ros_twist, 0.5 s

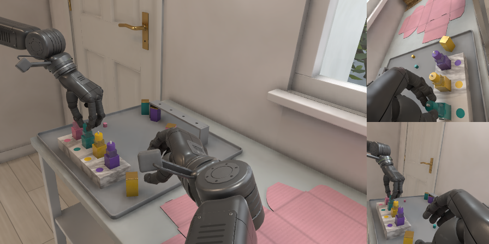R 430 -185 158, -9 71 -70, 66 57 50, 36, tips 15 21 124, 21 72 125, 4 72 125, -12 73 122, -28 75 109. L 456 135 101, 0 1 -100, -49 87 1, 11, tips 16 -34 124, 24 -60 125, 6 -60 124, -10 -42 56, -22 -42 51. Base. Camera 149 -551 472, 62 65 -44, 74 -68 5

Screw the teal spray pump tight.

right_twist: {linear: {x: 0.001, y: 0.000, z: 0.000}, angular: {x: 0.00, y: 0.00, z: 0.00}}
right_gripper: {position: 0.037}
right_thumb: {thumb_x: 0.000, thumb_y: 0.000, thumb_z: 0.000}
right_index: {index_x: 0.000, index_y: 0.000, index_z: 0.000}
right_middle: {middle_x: 0.000, middle_y: 0.000, middle_z: 0.000}
right_ring: {ring_x: 0.000, ring_y: 0.000, ring_z: 0.000}
right_little: {little_x: 0.000, little_y: 0.000, little_z: 0.000}
left_twist: {linear: {x: 0.001, y: 0.000, z: -0.001}, angular: {x: -0.01, y: 0.00, z: -1.61}}
left_gripper: {position: 0.000}
left_thumb: {thumb_x: 0.000, thumb_y: 0.002, thumb_z: 0.001}
left_index: {index_x: -0.001, index_y: -0.002, index_z: 0.002}
left_middle: {middle_x: 0.001, middle_y: -0.002, middle_z: 0.001}
left_ring: {ring_x: 0.000, ring_y: -0.002, ring_z: -0.002}
left_little: {little_x: 0.000, little_y: 0.000, little_z: 0.000}
cmd_vel: {linear: {x: 0.000, y: 0.000}, angular: {z: 0.000}}
